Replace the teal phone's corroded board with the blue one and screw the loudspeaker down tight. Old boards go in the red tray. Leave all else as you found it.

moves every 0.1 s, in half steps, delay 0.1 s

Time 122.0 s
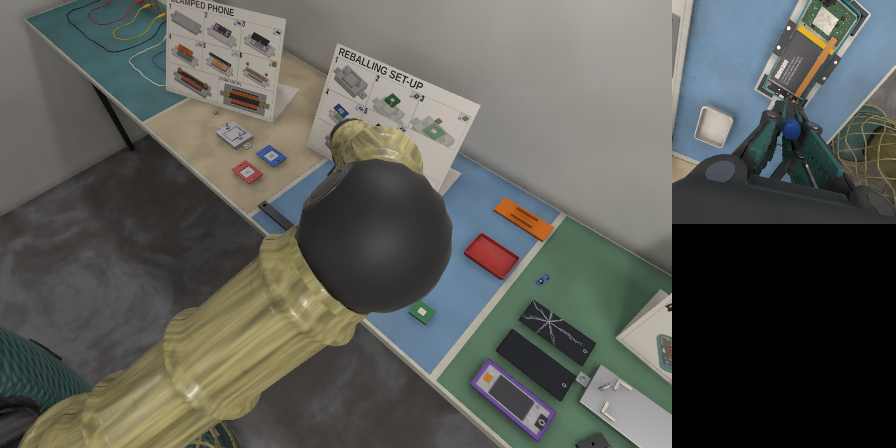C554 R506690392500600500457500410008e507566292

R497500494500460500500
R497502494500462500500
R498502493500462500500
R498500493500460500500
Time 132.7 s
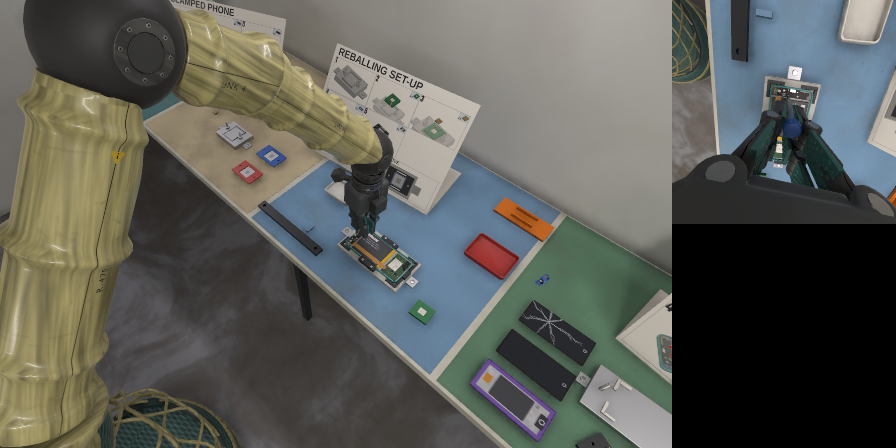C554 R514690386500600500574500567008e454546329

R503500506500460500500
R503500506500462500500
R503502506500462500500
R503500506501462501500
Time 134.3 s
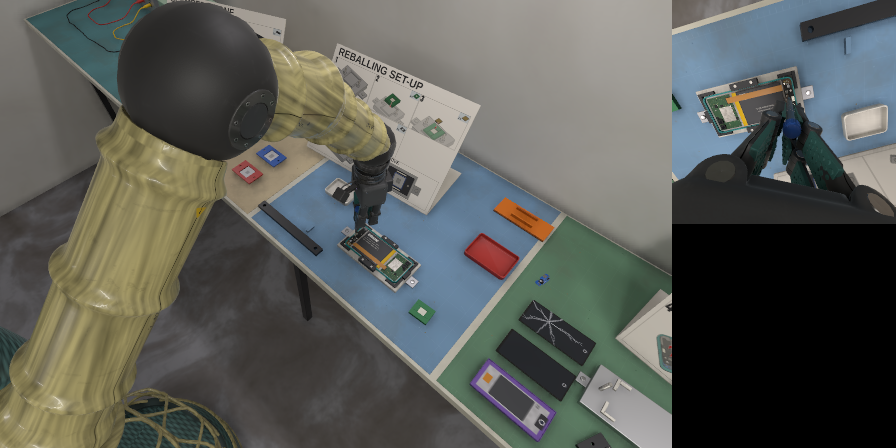C554 R516690392500600499469501595008e473549317

R496502507501462501500
R496502507501462501500
R495500506500460500500
R495500506500460500500
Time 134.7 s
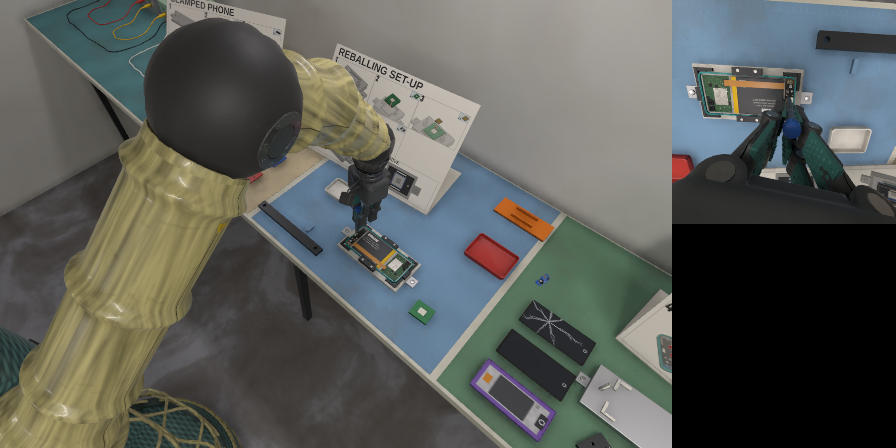C554 R515690393500600500440500580008e479551313

R493502505500462500500
R493500505501462501500
R494500503501462501500
R496500502501472499500
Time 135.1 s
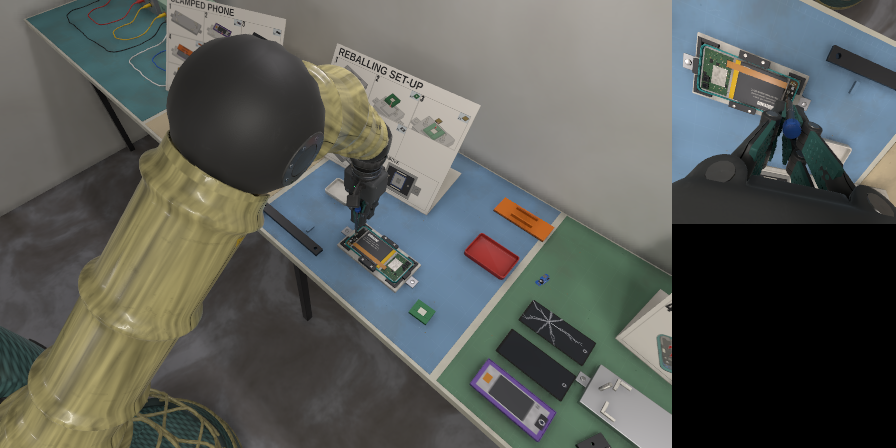C554 R514690394500600500419500559008e484552310

R497500500501488499500
R499500501500498500500
hold
R500500500500500500500
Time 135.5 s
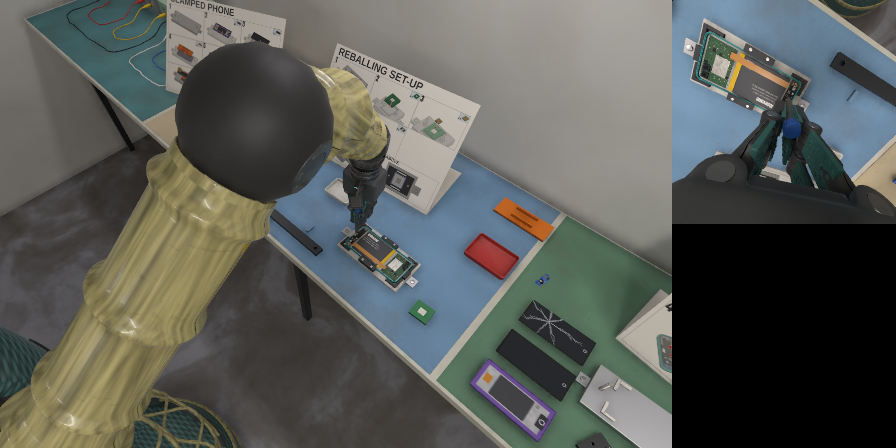C554 R514690394500600500416500555008e484552310

R499498499
R499494499
R503492494500530500500
R509496487500576500500
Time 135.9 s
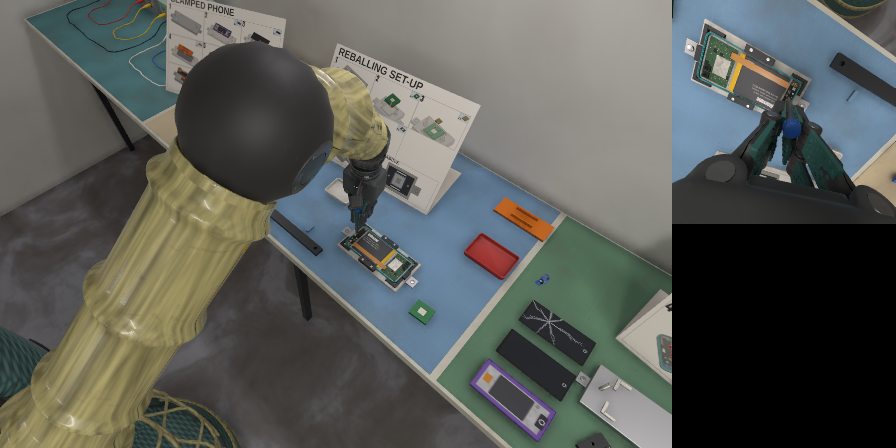C554 R514690394500600500421500561008e483551310

R509498481500604500500
R508498477499610499500
R505498474499610499500e436482537
R502498474499612499500
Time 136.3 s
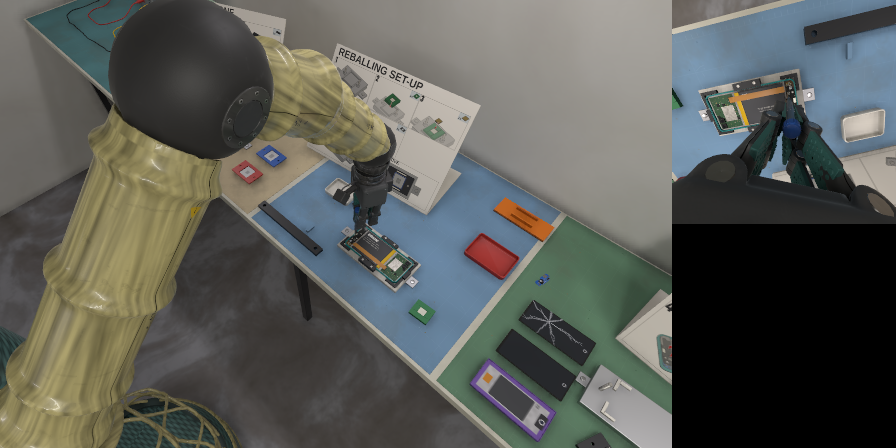C554 R516689389500600500490500599008e469547318

R496500475500612500500
R492498476499610499500
R488498478499612499500
R485500481499612499500
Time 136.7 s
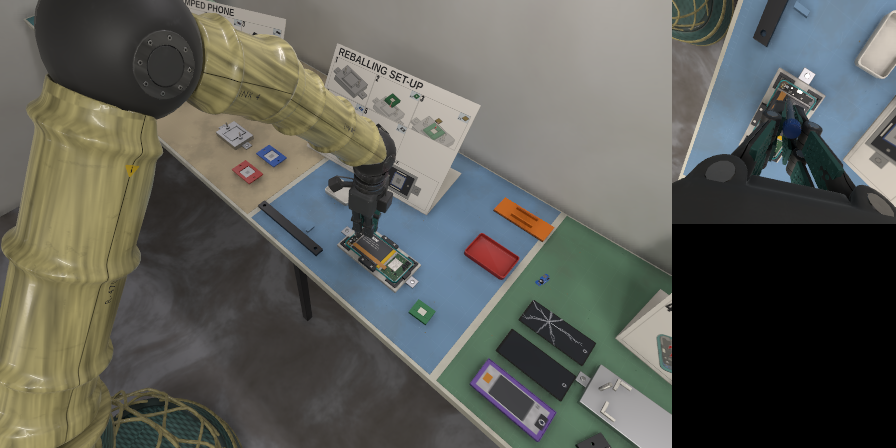C554 R514689384500600500568500573008e453545328

R482500484500610500500e427506544
R480500487500610500500e427510544
R481498491499612499500e421518550
R480498495499610499500e417526554
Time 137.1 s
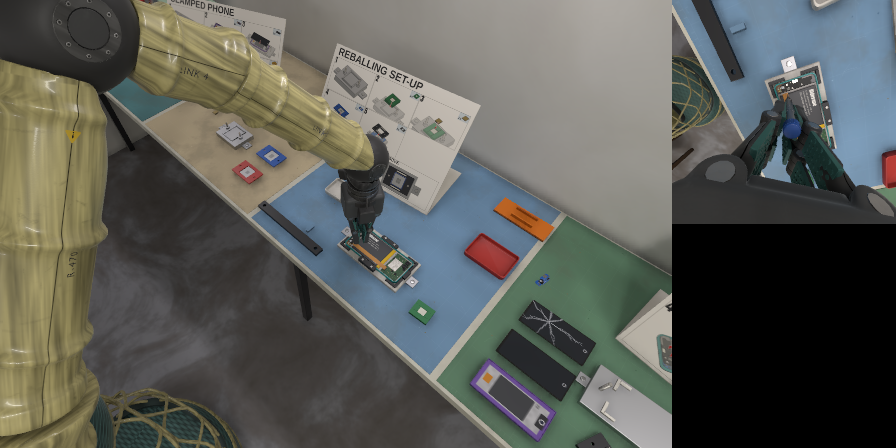C554 R511690381500600500600500508008e441546335

R480500501499604499500
R485500502500594500500
R489500503500582500500e457522529
R493500502500550500500e482510511
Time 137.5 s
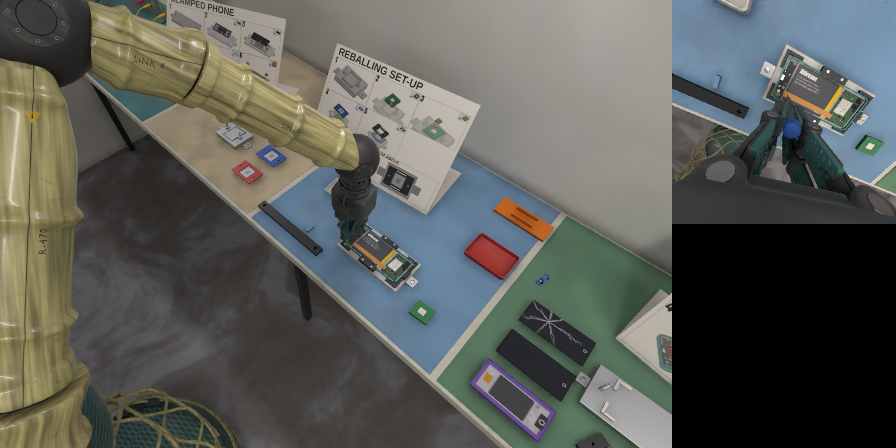C554 R507689381500600500574500432008e422553347

hold
hold
hold
hold
R499498510500500500500
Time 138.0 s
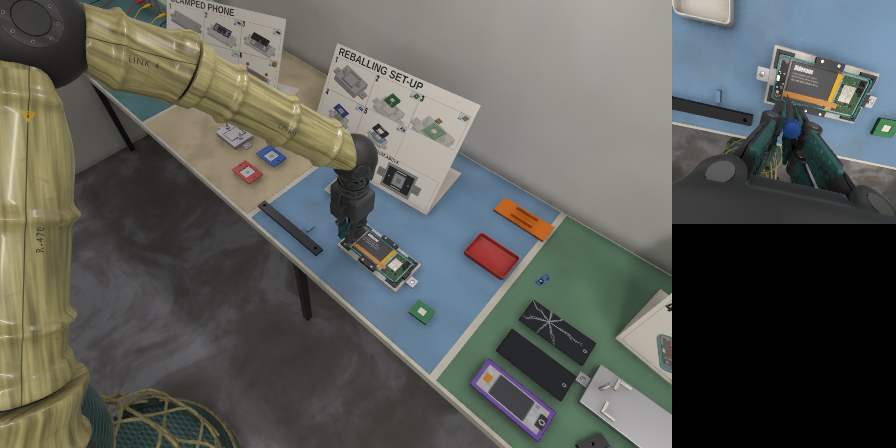C554 R507689381500600500569500427008e422554347

R499498518
R501500523
R502502521
R499500513
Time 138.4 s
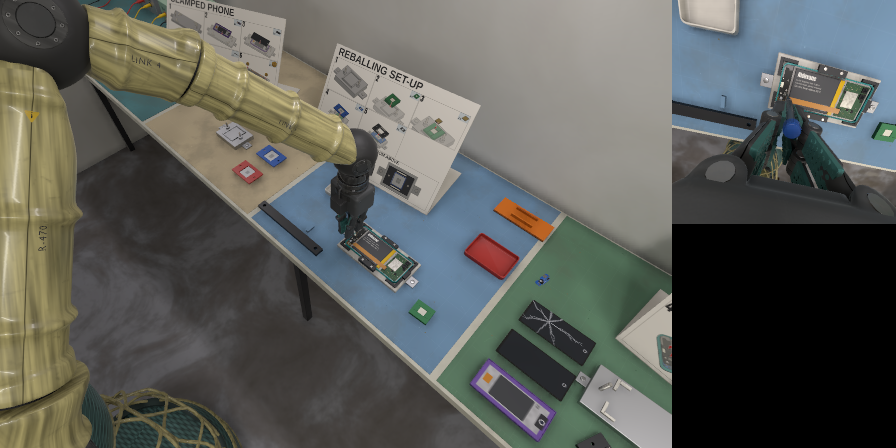C554 R507689386500600500569500427008e422556349

R499500504
hold
hold
hold
hold
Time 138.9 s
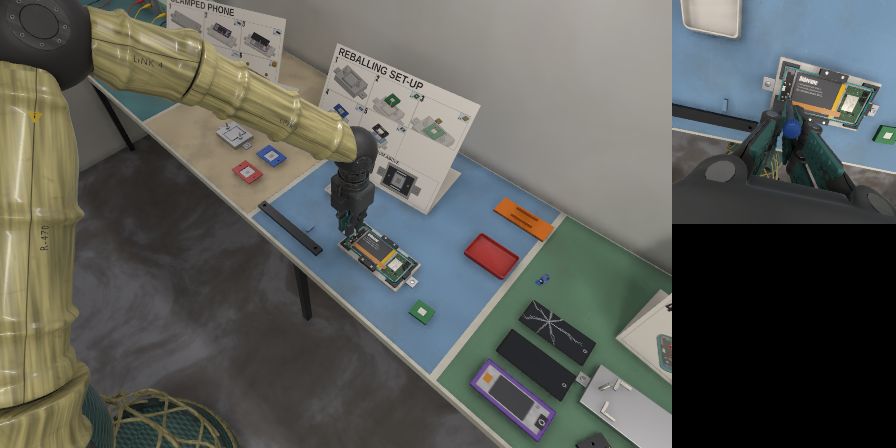C554 R507690386500600500569500427008e422556349

R499500499
hold
R501502499
hold
R500498500
hold
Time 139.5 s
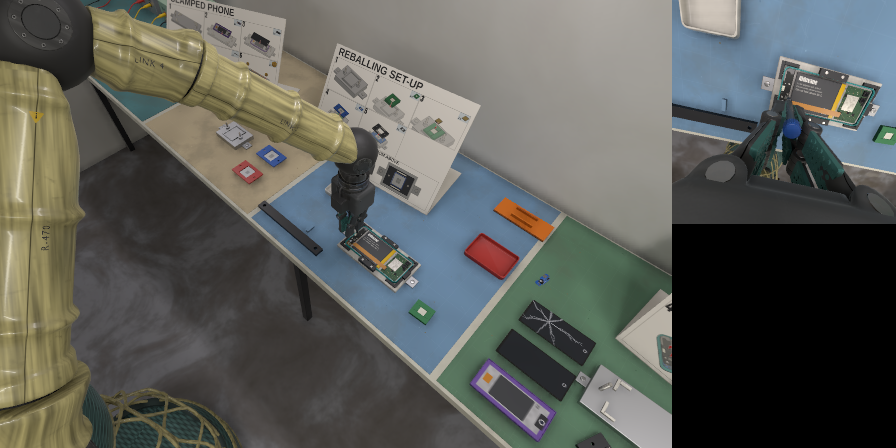C554 R507690386500600500569500427008e422556349

hold
hold
R500502500
hold
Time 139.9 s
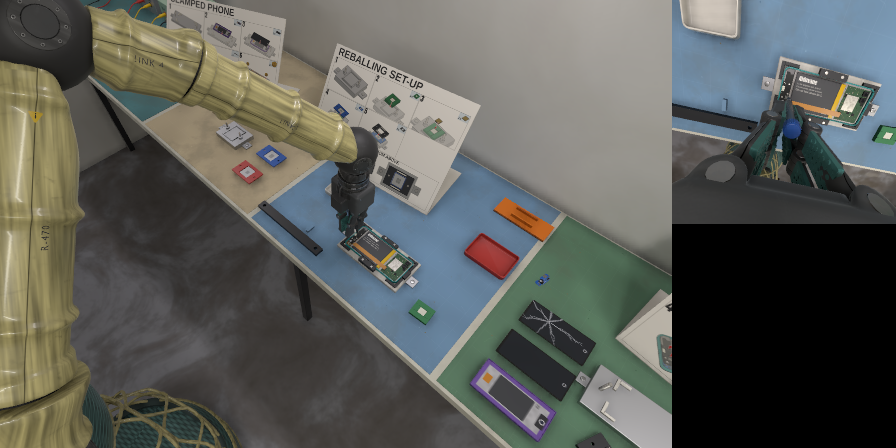C554 R507690386500600500569500427008e422556349

hold
hold
R500498497500492500500
R503500497500476500500
R504500496500464500500
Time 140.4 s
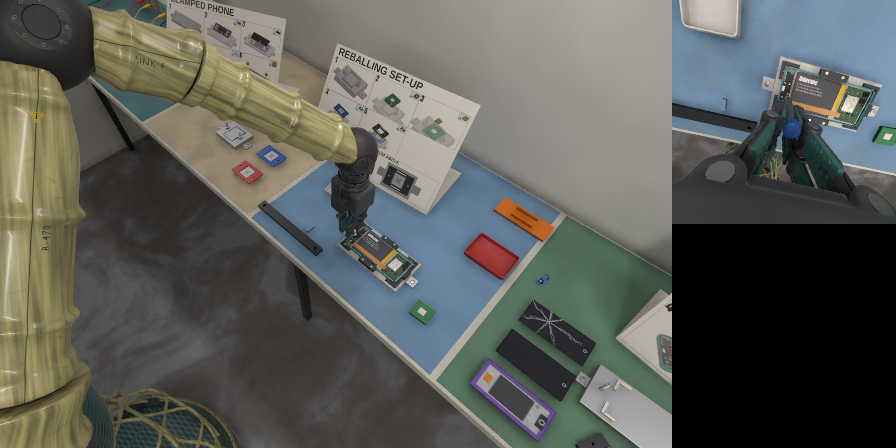C554 R507690386500600500572500431008e423555348

R507500495500462500500
R507500495500462500500
R504500496500462500500
R504500496500460500500
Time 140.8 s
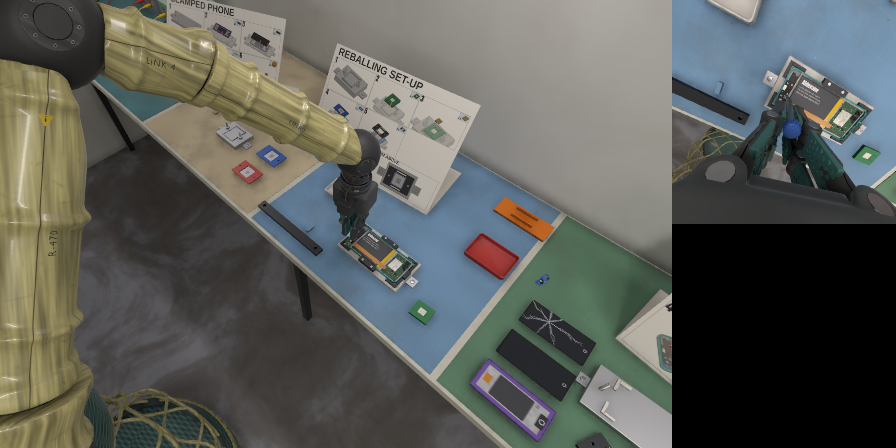C554 R508690385500600500589500454008e429552345

R506500497500460500500
R507500498501462501500
R508500497501462501500
R510500498500462500500
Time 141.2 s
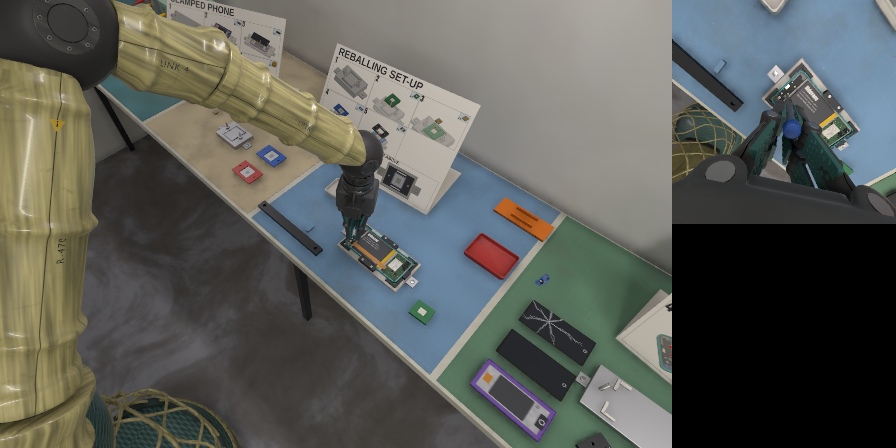C554 R510690384500600500598500482008e436549340

R508500500500462500500
R507500501500462500500
R507500504500462500500
R507500504500462500500
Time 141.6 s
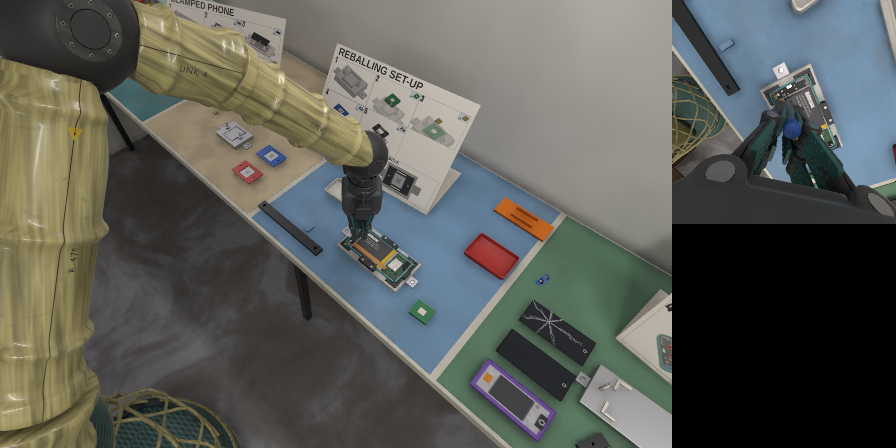C554 R512690384500600500600500508008e440548337

R506500503500462500500
R504500501500460500500
R504500501501460499500
R506500503500462500500
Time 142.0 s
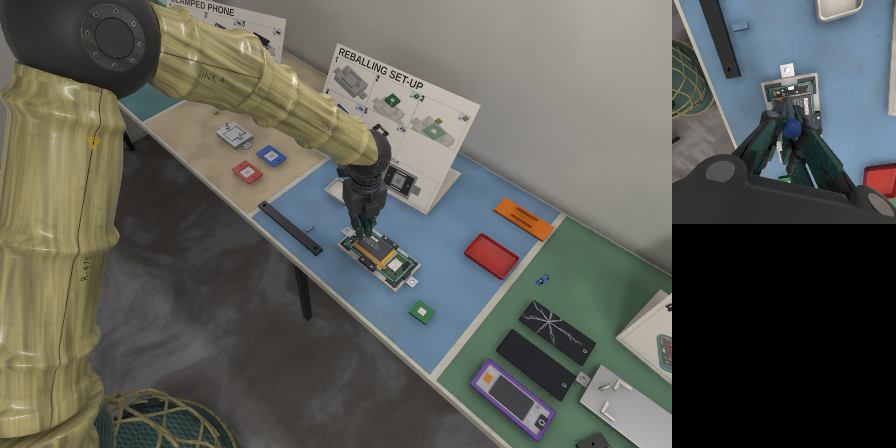C554 R513690385500600500592500540008e447547333

R506500503500462500500
R506500505500462500500
R506500505500462500500
R506502505500462500500
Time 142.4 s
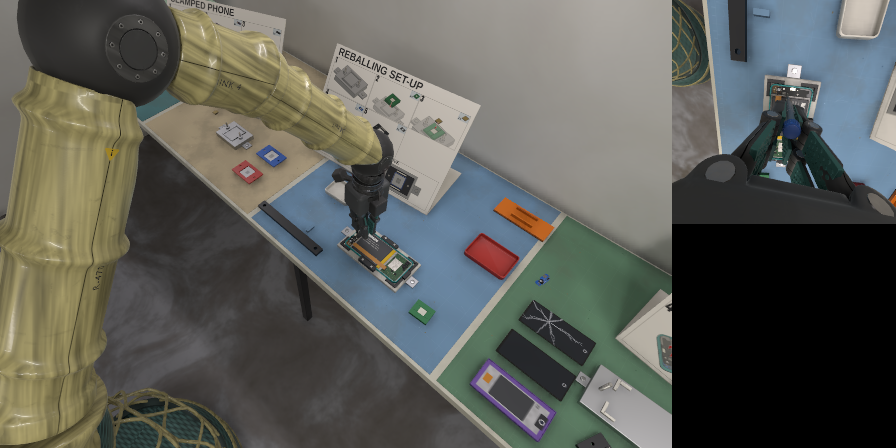C554 R515690386500600500576500565008e453546329

R504500504501462501500
R503500506501462501500
R503500506500462500500
R503500508500460500500
